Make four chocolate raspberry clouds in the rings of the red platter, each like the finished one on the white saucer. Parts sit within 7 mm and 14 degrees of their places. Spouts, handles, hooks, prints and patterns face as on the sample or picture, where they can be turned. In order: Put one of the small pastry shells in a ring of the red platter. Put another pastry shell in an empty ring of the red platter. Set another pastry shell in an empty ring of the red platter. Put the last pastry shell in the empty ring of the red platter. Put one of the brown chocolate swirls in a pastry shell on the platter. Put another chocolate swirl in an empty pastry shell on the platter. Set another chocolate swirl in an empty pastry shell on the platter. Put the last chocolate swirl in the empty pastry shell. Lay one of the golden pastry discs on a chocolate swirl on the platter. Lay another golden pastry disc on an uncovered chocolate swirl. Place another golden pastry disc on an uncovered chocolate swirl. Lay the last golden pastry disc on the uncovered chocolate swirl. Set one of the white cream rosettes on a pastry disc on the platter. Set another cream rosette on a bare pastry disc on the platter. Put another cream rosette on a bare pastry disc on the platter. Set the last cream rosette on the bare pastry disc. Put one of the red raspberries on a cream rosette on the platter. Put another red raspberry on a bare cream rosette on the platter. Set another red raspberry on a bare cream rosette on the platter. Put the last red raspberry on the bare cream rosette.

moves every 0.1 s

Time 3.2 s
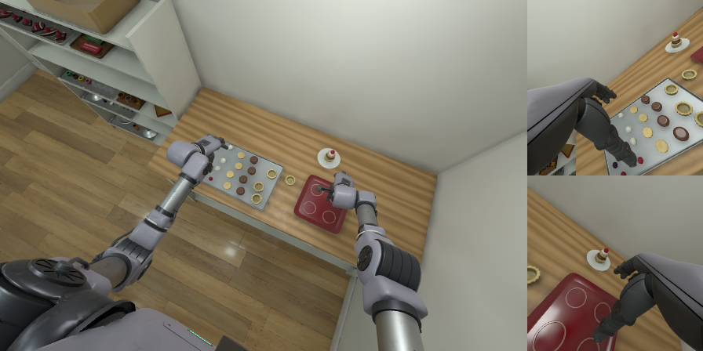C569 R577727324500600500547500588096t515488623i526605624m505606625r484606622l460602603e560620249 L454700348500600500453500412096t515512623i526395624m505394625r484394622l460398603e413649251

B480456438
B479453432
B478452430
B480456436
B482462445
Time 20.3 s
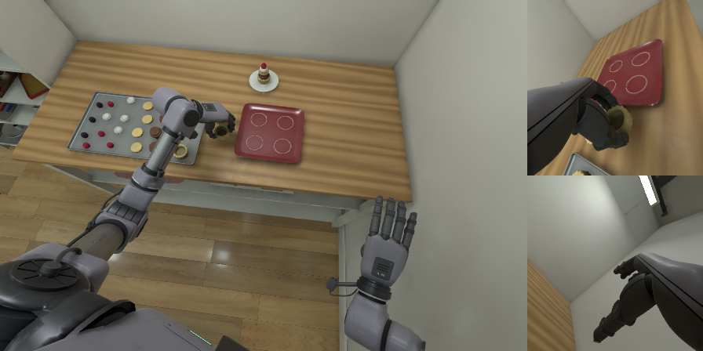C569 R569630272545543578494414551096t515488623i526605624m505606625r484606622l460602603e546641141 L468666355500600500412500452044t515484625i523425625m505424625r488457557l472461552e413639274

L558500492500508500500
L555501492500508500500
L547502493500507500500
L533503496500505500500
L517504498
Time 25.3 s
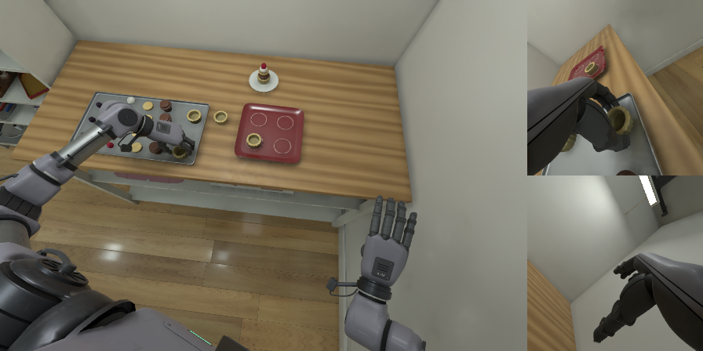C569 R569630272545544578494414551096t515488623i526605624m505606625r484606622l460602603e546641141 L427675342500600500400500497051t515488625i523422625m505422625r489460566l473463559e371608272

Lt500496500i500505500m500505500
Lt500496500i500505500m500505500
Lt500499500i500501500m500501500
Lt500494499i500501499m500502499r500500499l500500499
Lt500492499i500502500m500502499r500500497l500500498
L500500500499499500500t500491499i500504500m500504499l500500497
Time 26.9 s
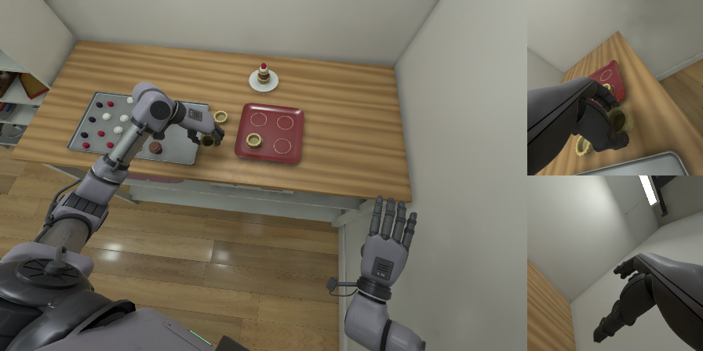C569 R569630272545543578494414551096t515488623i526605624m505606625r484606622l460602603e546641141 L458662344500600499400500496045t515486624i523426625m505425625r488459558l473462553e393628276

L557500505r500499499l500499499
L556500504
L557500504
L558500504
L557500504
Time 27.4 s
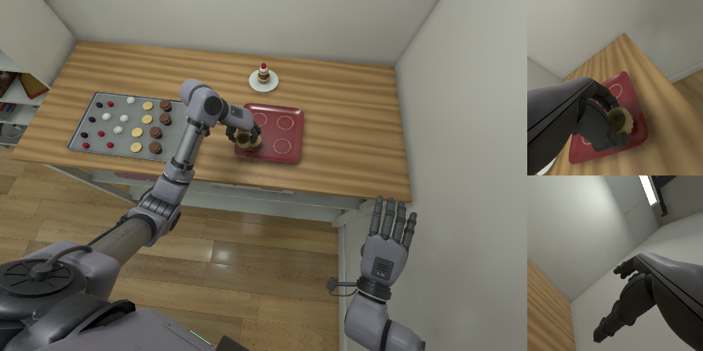C569 R569630272545543578494414551096t515488623i526605624m505606625r484606622l460602603e546641141 L488662346500600499400500496045t515485624i523426625m505425625r488458557l472461552e433641279

L556500504
L555500505
L553502505
L548504504
L534509502
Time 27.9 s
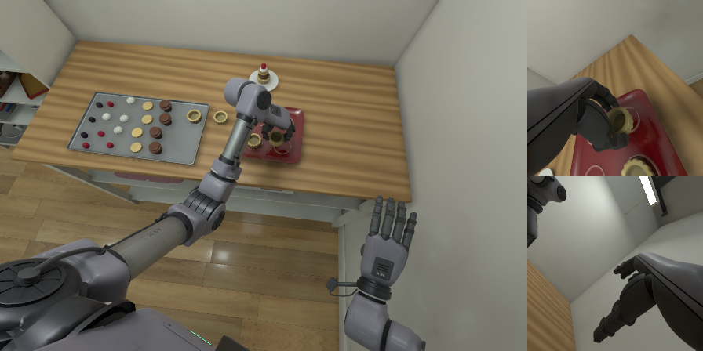C569 R569630272545543578494414551096t515488623i526605624m505606625r484606622l460602603e546641141 L515663348500600499400500496045t515485624i523426625m505425625r488458557l472461552e463637279

L519513501
L507510500
hold
hold
hold
L501507500501500499500
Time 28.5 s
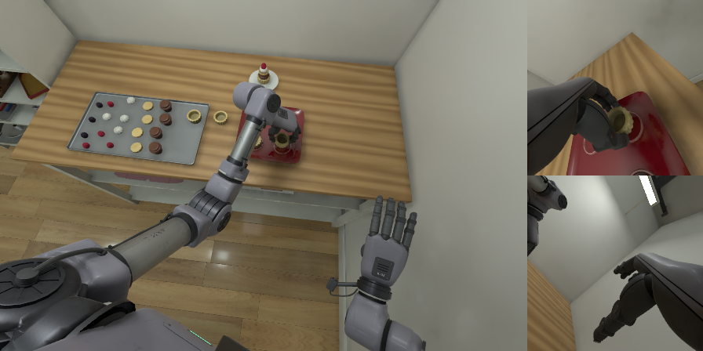C569 R569630272545544578494414551096t515488623i526605624m505606625r484606622l460602603e546641141 L518666348500600499400500496045t515485624i523426625m505425625r488458557l472461552e467636278

L503514500
L502518499
L501517500
L500512500
L500506500
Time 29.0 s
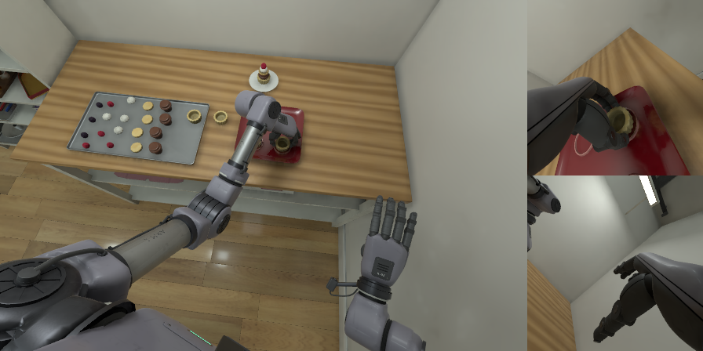C569 R569630272545544578494414551096t515488623i526605624m505606625r484606622l460602603e547641141 L519674348500600500400500496045t515485624i523426625m505425625r488458557l472461552e467636277

L500502500
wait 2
Lt500496500i500502500m500502500
L500500500500499500500t500501500i500501500m500501500
Li500499500m500499500
L500500500500499500500
L500500500500499500500t500501500i500498500m500498500
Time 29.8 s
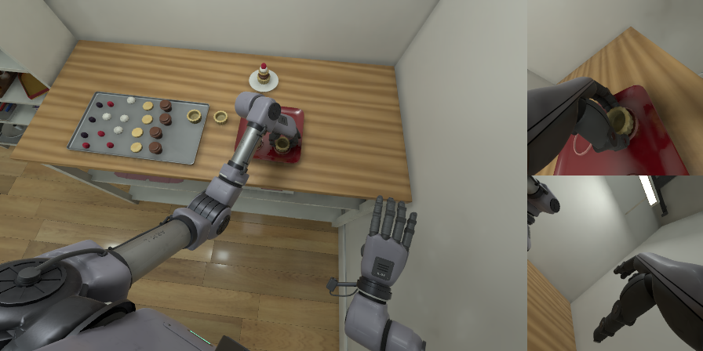C569 R569630272545544578494414551096t515488623i526605624m505606625r484606622l460602603e547641141 L519674348501600500400501495048t515487624i523425625m505424625r488458557l472461552e466637276

L500498500500498500500
L500491500t500505500i500495500m500495500
L497485501500499500500t500507500i501490500m500490500r500501504l500501503
L485482506501495500500t500508500i501489500m500489500r500501505l500501505
L471483511500491500500t500504500r500501505l500501505
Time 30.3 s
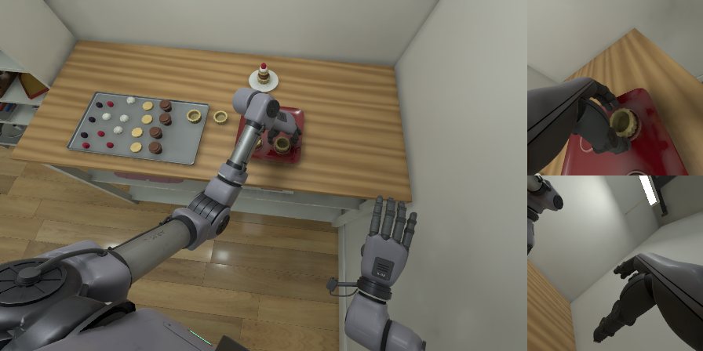C569 R569630272545543578494414551096t515488623i526605624m505606625r484606622l460602603e546641141 L517669349501600501400501491064t515494624i524415625m505415625r488459560l473462555e465637276

L458489515500488500500r500501505l500501504
L452496518500487500500r500501504
L449500519500486500500l500500502
L450501518499486500500
L450500518500486500500
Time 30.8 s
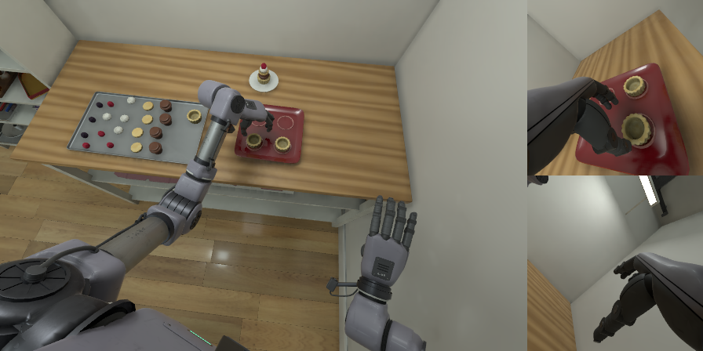C569 R569630272544544578494414551096t515488623i526605624m505606625r484606622l460602603e547641141 L493666358501600500406501467069t515496624i524412625m505411625r489460566l473462559e445640280

L450500519500486500500
L449500519500485500500
L450500519500485500500
L450500519500486500500
L449500519500486500500
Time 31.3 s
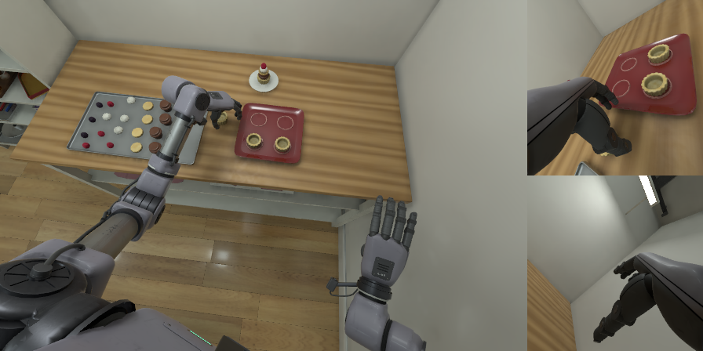C569 R569630272544544578494414551096t515488623i526605624m505606625r484606622l460602603e547641141 L467666369501600500417501444069t515496624i524412625m505411625r489460566l473462560e421637282

L450500518500486501500
L450500518500486501500
L453500518500487500500
L456500517501488500500
L466500513501490500500
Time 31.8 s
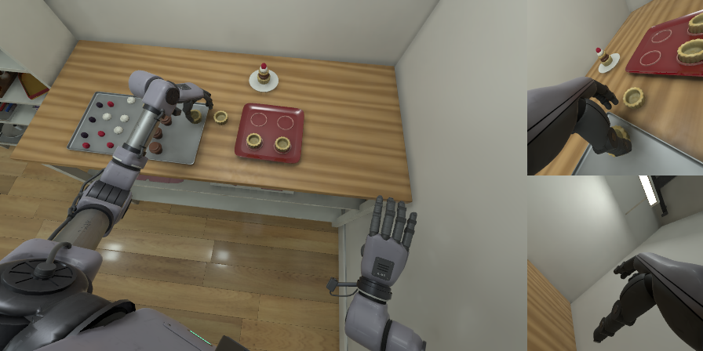C569 R569630272544544578494414551096t515488623i526605624m505606625r484606622l460602603e547641141 L441666378500600500433500426069t515496624i524412625m505411625r489460566l473462560e404630284

L476500508500493500500
L488500504
L496500502500499501500
hold
hold
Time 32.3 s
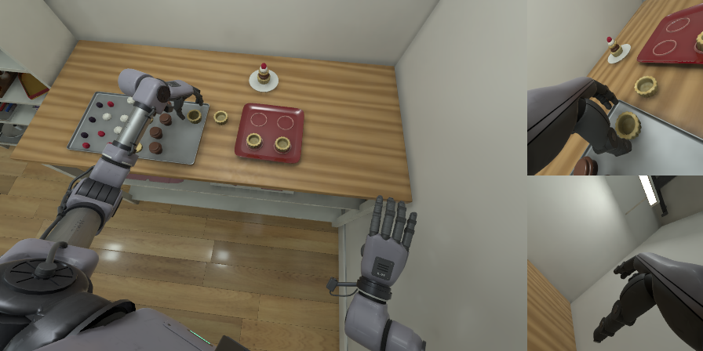C569 R569630272545544578494414551096t515488623i526605624m505606625r484606622l460602603e547641141 L435666381500600500438500421069t515496624i524412625m505411625r489460566l473462560e401628284

L501500499
hold
L501504499t500496500i500504500m500503500
L502512498500498499500t500494500i499505500m500505500
L502518497i499505500m500505500
L501519498t500495500i500505500m500505500
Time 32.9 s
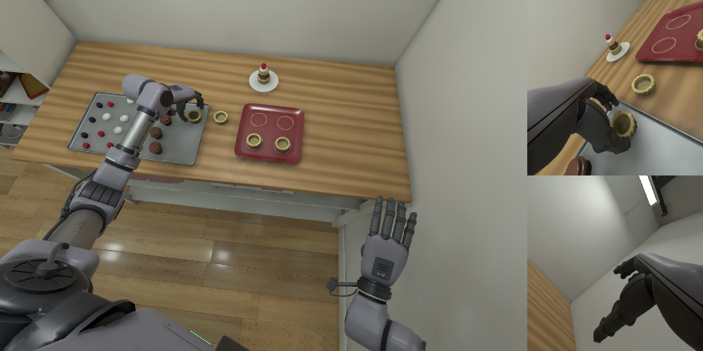C569 R569630272545544578494414551096t515488623i526605624m505606625r484606622l460602603e546641141 L436670380501600500439500420060t515491624i524416625m505416625r489460566l473462560e402629283

L500515500t500495500i500505500m500505500
L500510501i500505500m500505500
Lt500496500i500505500m500505500
L500501500t500496500i500505500m500505500
Lt500501500i500505500m500505500
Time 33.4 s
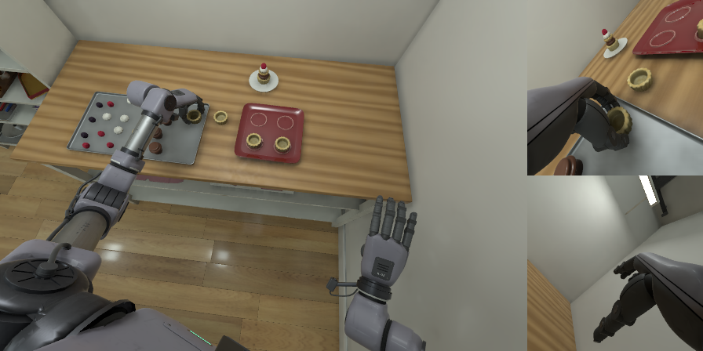C569 R569630272545544578494414551096t515488623i526605624m505606625r484606622l460602603e547641141 L436675380500600500439500420048t515486624i523424625m505423626r489460566l473462560e403631282

Lt500497500i500501500m500501500
Lt501492500i500501500m500502499r500500498l500500498
Lt501490499r500500497
Li500503499m500504499l500500497
Li500505499m500505499r500500497
L500500500500501500500r500500497l500500498
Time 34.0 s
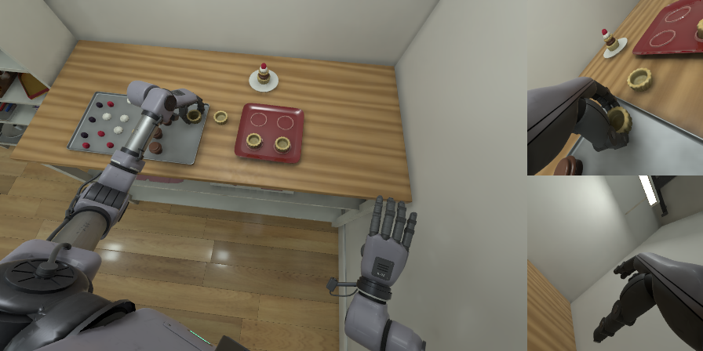C569 R569630272545544578494414551096t515488623i526605624m505606625r484606622l460602603e547641141 L436675380500600500439500420046t515485624i523424625m505423625r489460562l473462556e403631282

L500495500l500500498
L502487500r500500497l500500498
L512480499
L528477499r500499498l500499498
L545480498
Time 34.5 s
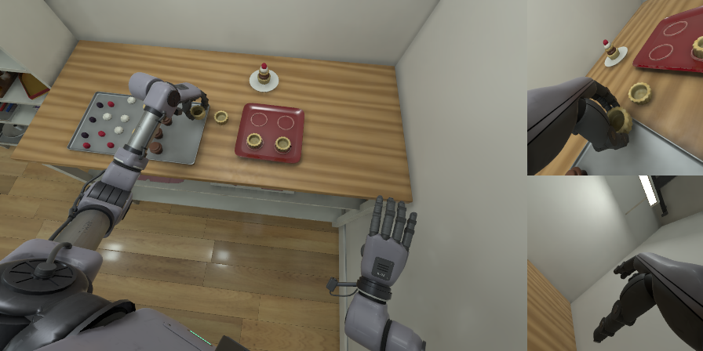C569 R569630272545544578494414551096t515488623i526605624m505606625r484606622l460602603e547641141 L443666379500600500439501421046t515485624i523424625m505424625r488459558l473462554e406631283

L554489497
L559495496
L558499496t500492499r500499499l500499499
L560500497
L559500497
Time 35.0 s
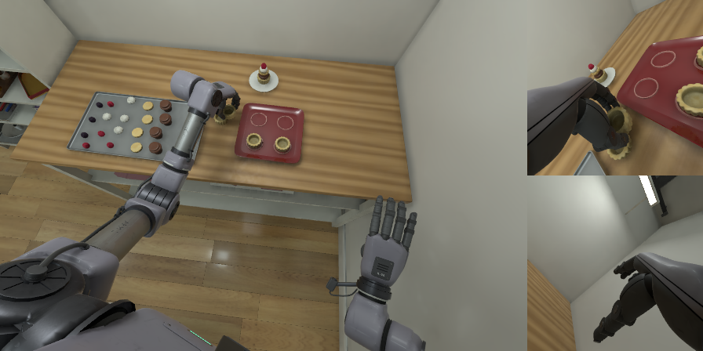C569 R569630272545543578494414551096t515488623i526605624m505606625r484606622l460602603e546641141 L474664377501600500439500421046t515485624i523424625m505424625r488458557l472460552e433637284

L559500497
L558500496
L559500496
L559500496
L556500497
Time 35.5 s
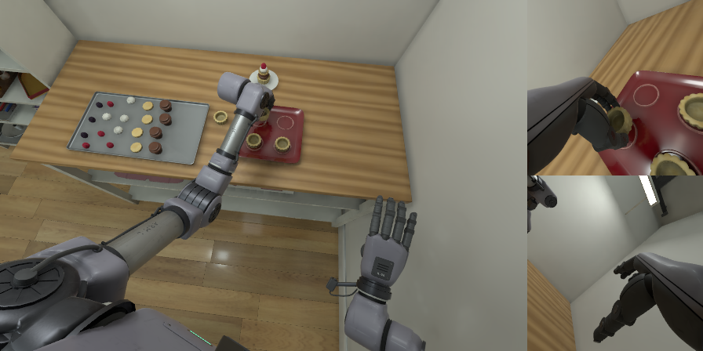C569 R569630272545543578494414551096t515488623i526605624m505606625r484606622l460602603e546641141 L504664375500600500439500421046t515485624i523424625m505424625r488458557l472460552e461635283

L555501497
L546503497
L533506498
L518506499
hold
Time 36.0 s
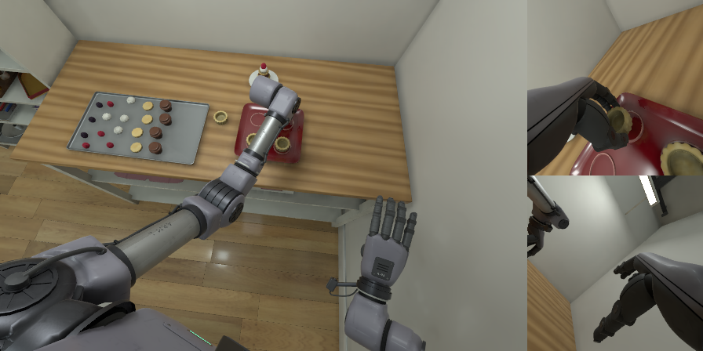C569 R569630272545543578494414551096t515488623i526605624m505606625r484606622l460602603e546641141 L522666374500600500439500421046t515485624i523424625m505424625r488458557l472460552e475628282

hold
L499500500
hold
L501504500500500501500
L502510500
L503515500
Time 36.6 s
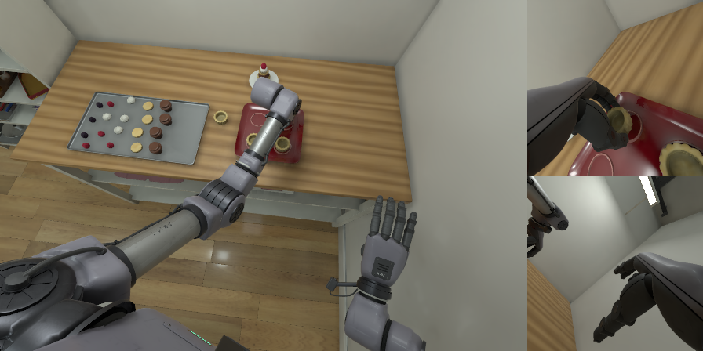C569 R569630272545544578494414551096t515488623i526605624m505606625r484606622l460602603e547641141 L523668374500600500439500421046t515485624i523424625m505424625r488458557l472460552e476628282

L501517500
L500514500
L499509500
L500504500
hold
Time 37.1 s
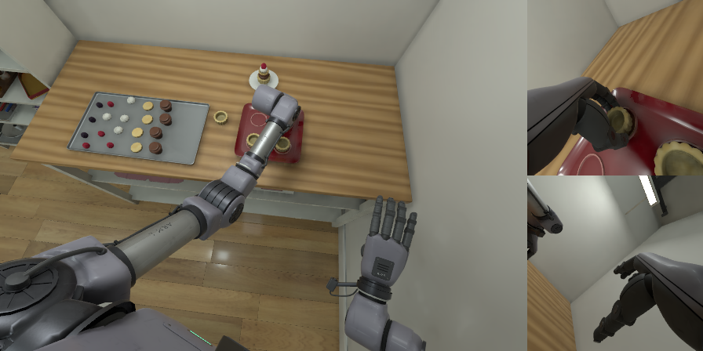C569 R569630272545544578494414551096t515488623i526605624m505606625r484606622l460602603e547641141 L523674374500600500439500421046t515485624i523425625m505424625r488458557l472460552e476628282

hold
L500501499500501500500t500496500i500502500m500502500
Lt500499500i500499500m500500501
L500501500500502500500t500501500m500499500
Li500499500
L500499500499501500500t500501500i500499500m500499499
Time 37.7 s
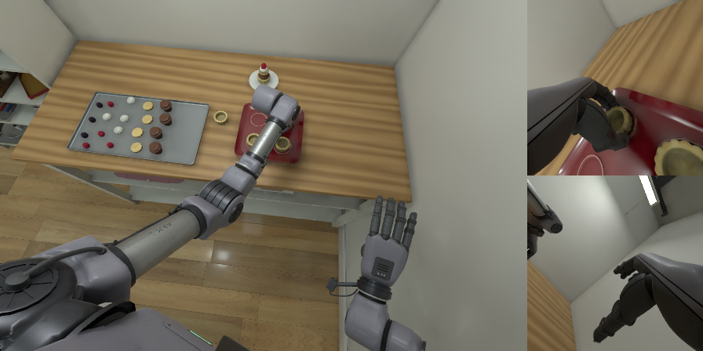C569 R569630272545544578494414551096t515488623i526605624m505606625r484606622l460602603e547641141 L523674374500600500437500422049t514486624i523423625m505422625r488458557l472460552e475628282

L500497500499501500500t500501500i500499500m500499500
L499490500500501500500t500505500i500495500m500495500
L496482501t500508500i501491500m500491500r500501504l500501503
L480481502t501508500i501490500m500491500r500501505l500501505
L461484503t501505500m500494500r500501505
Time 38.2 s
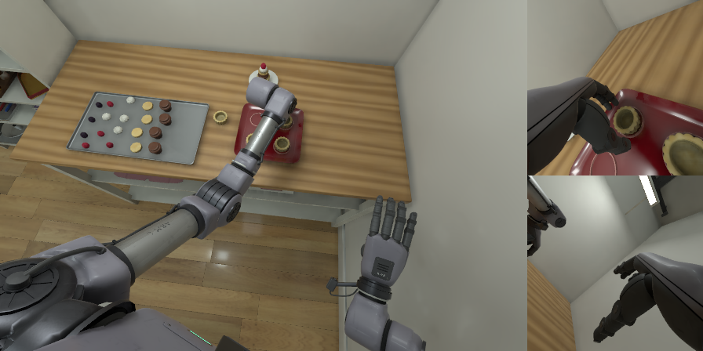C569 R569630272545543578493414551096t515488623i526605624m505606625r484606622l460602603e546641141 L518668374500600500436500423066t515494624i524413625m505413625r488459561l473461556e474629283

L447492504r500501505l500501504
L443497504500499500500r500501504l500501503
L443500504
L442500504
L441500505t500499500r500500501
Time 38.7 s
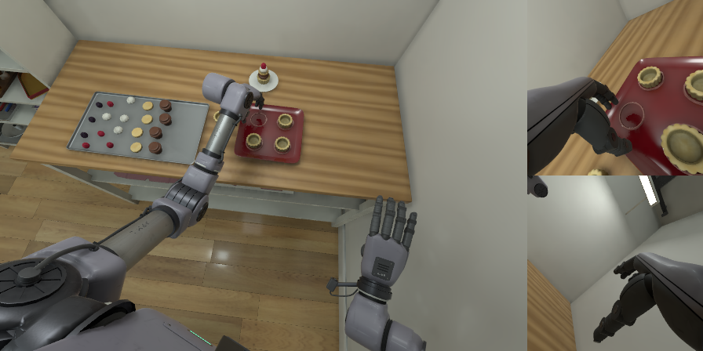C569 R569630272544544578494414551096t515488623i526605624m505606625r484606622l460602603e547641141 L488666377500600500437500422069t515496624i524412625m505412625r489460566l473462559e452637284

L442500505499499500500
L444500505
L449501504
L460502503
L473504502500499500500
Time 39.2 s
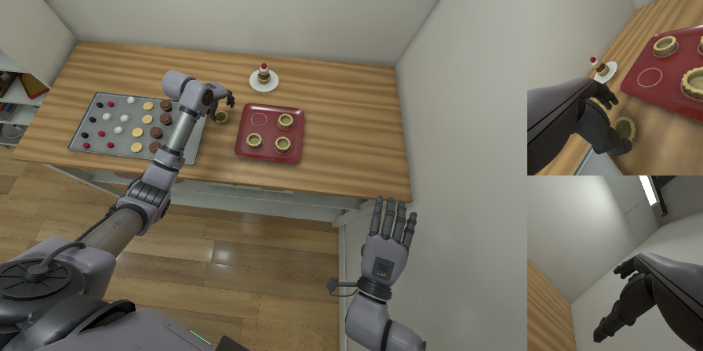C569 R569630272544544578494414551096t515488623i526605624m505606625r484606622l460602603e547641141 L462667379500600500438499422068t515495624i524412625m505412625r489460566l473462559e427636285

L488503501
hold
hold
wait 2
L501507500t500497500i500503500m500502500
L502515500500500499500t500494500i499506500m500505500
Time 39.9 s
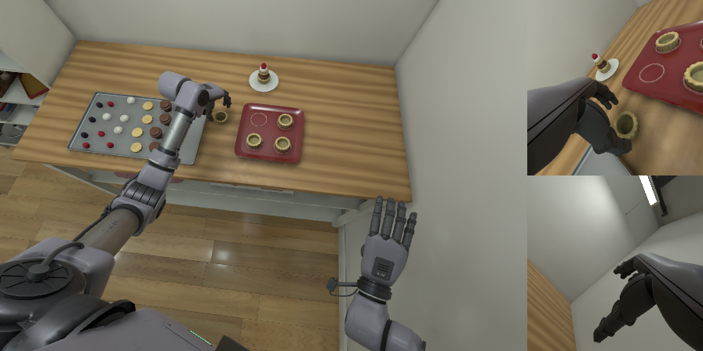C569 R569630272545544578494414551096t515488623i526605624m505606625r484606622l460602603e547641141 L461668379500600500438500421067t515495624i524412625m505412625r489460566l473462559e425636285

L501519499
L500517500t500495500i499506500m500505500
L500512500t500495500i499505500m500505500
L500507500i500505500m500505500
L500503500t500496500i500505500m500505500
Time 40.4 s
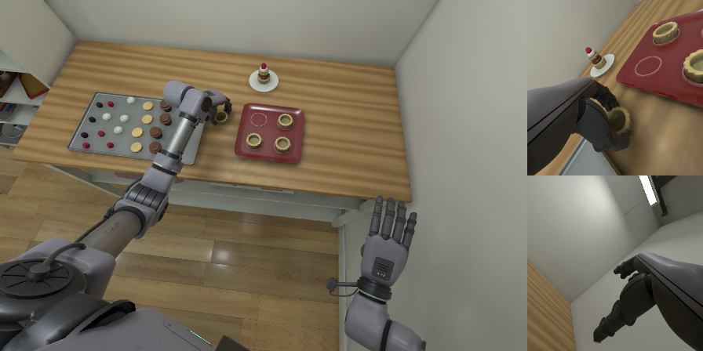C569 R569630272545544578494414551096t515488623i526605624m505606625r484606622l460602603e546641141 L461675379501600500438500421051t515486624i523421625m505420625r489460566l473462559e426637283

Lt500496500i500505500m500505500
L500500500t500496500i500505500m500505500
Lt500499500i500500501m500501500
Lt500494500i500501500m500501499r500500499l500500499
Lt500492499i500502499m500502499r500500497l500500497
Lt500491499i500504499m500504499
L500500500500501500500m500505499r500500497
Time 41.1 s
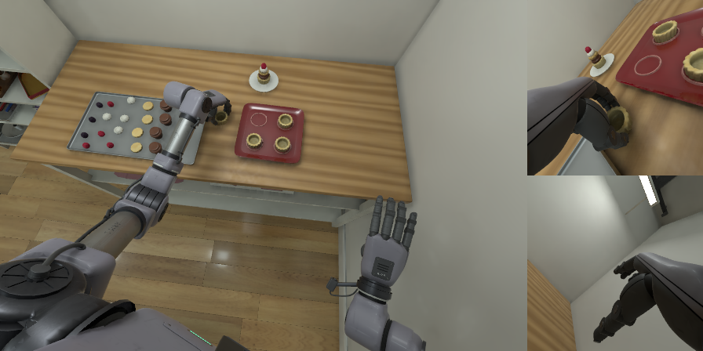C569 R569630272545544578494414551096t515488623i526605624m505606625r484606622l460602603e547641141 L461676379500600500438500421045t515484624i523424625m505423625r489460564l473462557e426637283

L500499500r500500497l500500498
L501491500500501500500l500500498
L504483500500502500500r500500497l500500498
L517479500500503500500
L533479500500505500500t501493499r500499498l500499498
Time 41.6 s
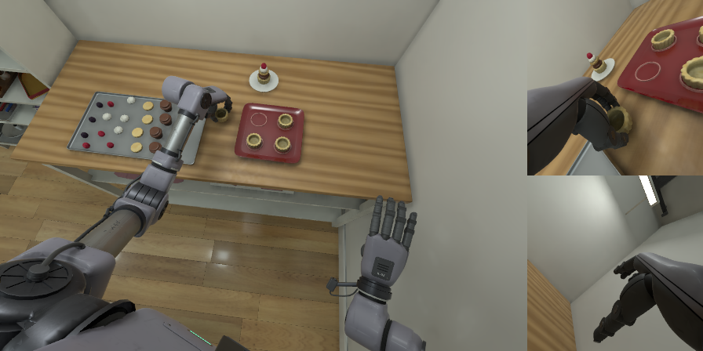C569 R569630272545544578494414551096t515488623i526605624m505606625r484606622l460602603e547641141 L463670379500600500436500423045t515484624i523424625m505424625r489460560l473462554e427637285

L548486499500506500500
L553495498500506500500
L554499498500507501500r500499499l500499499
L549500498500506501500
L539499499500505500500
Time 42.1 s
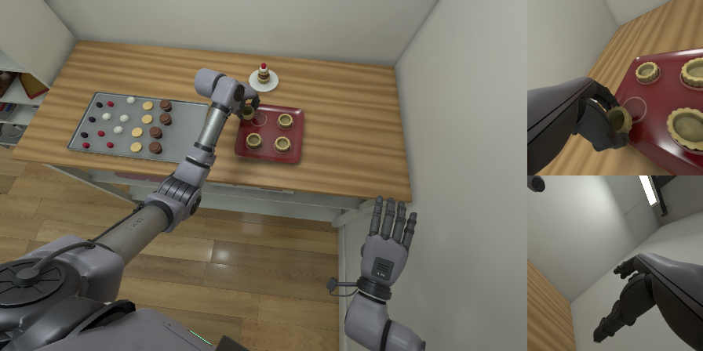C569 R569630272545543578494414551096t515488623i526605624m505606625r484606622l460602603e546641141 L489666378500600500428499431045t515484624i523424625m505424625r488458558l472461552e449634287

L527500499
L514500500
L504500500501501500500
L500500500
L499500500500500500500
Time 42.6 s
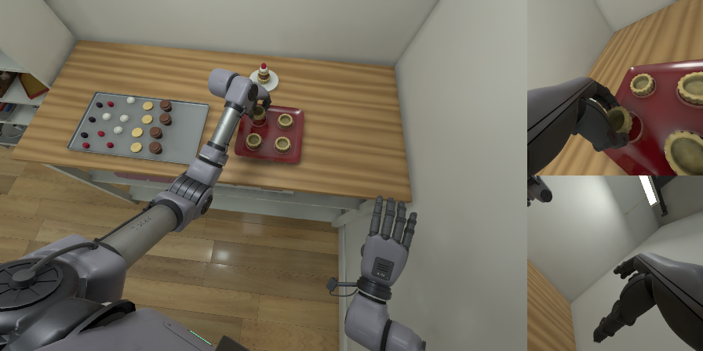C569 R569630272545544578494414551096t515488623i526605624m505606625r484606622l460602603e546641141 L497666378500600501425500434045t515484624i523424625m505424625r488458558l472461552e455633287

L500501500
L501507500
L502514499
L501517499
L501515500
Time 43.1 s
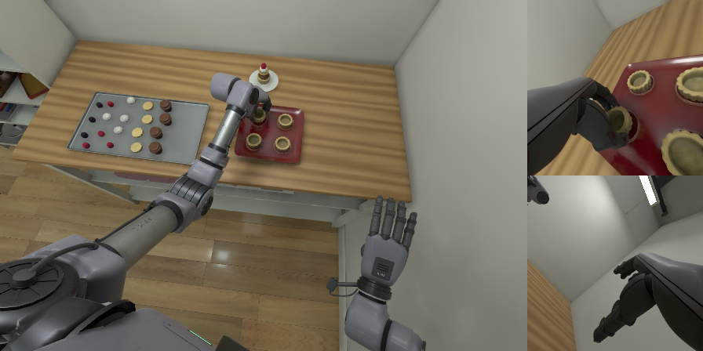C569 R569630272545544578494414551096t515488623i526605624m505606625r484606622l460602603e547641141 L497671378500600500425500433045t515484624i523424625m505424625r488458558l472461552e455633287

L500511500
L500506500
hold
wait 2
Lt501495500m500503500
L500501500500499500500t500498500i500501500m500501500
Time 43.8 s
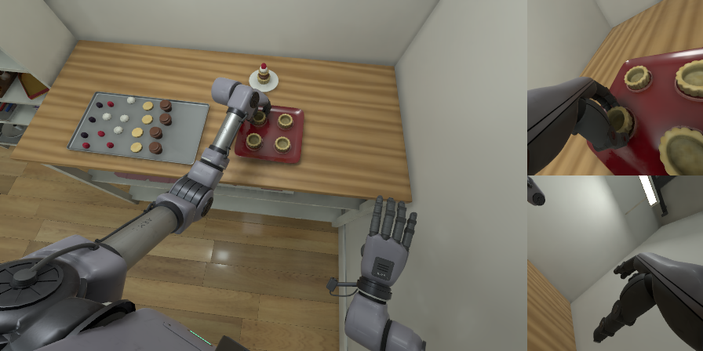C569 R569630272545544578494414551096t515488623i526605624m505606625r484606622l460602603e547641141 L497674378500600500426500433045t515484624i523425625m505424625r488458558l472461552e455634286

Lt500501500i500499500m500499500
L500500500500498500500
Lt500501500i500499500m500499500
L500498500500498500500t500501500i500499500m500499500
L499491500t500503500i500497500m500497500
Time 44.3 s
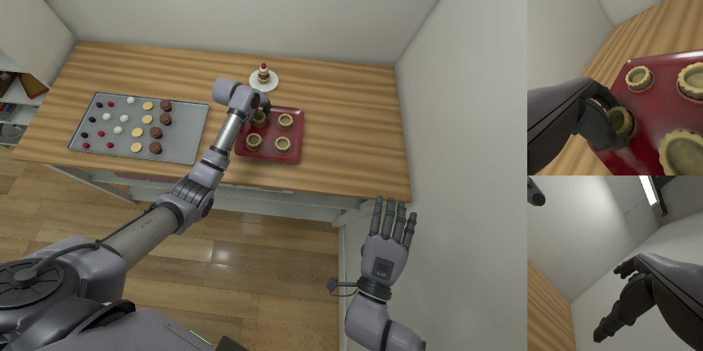C569 R569630272545544578494414551096t515488623i526605624m505606625r484606622l460602603e547641141 L497673378500600500428500431049t515486624i523423625m505422625r488458558l472461552e456634286

L497483500t500506500i501492500m500493500r500501502l500501502
L485477503m500493500r500501505l500501504
L471477505t500503500r500501506l500502505
L456484507499501500500i500498500r500501505l500501505
L449494507r500501503
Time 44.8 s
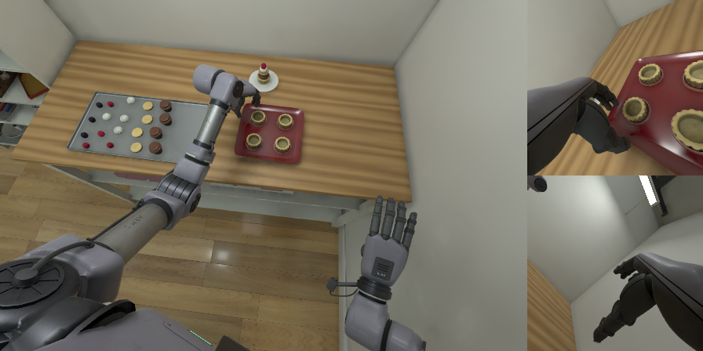C569 R569630272544544578494414551096t515488623i526605624m505606625r484606622l460602603e547641141 L484664380500600500427500431062t515492624i524415625m505415625r489460564l473463558e447634289

L444499508r500500502l500500502
L445500508
L446500508500501499500r500500501
L444500508
L445500508
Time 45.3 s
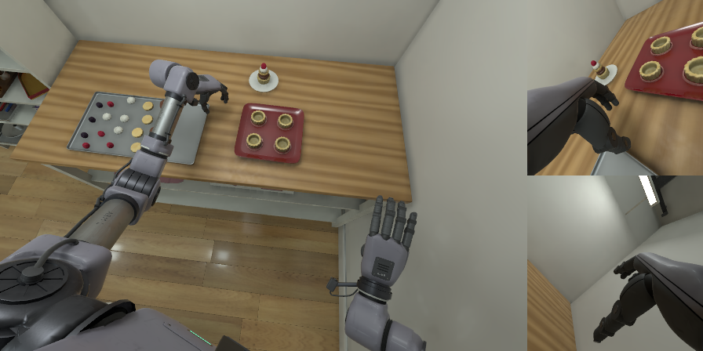C569 R569630272544544578494414551096t515488623i526605624m505606625r484606622l460602603e547641141 L455664384501600500427500432062t515492624i524415625m505415625r489460566l473463559e422630291

L446500508
L445501508
L445501508
L445500508
L446500508500501500500
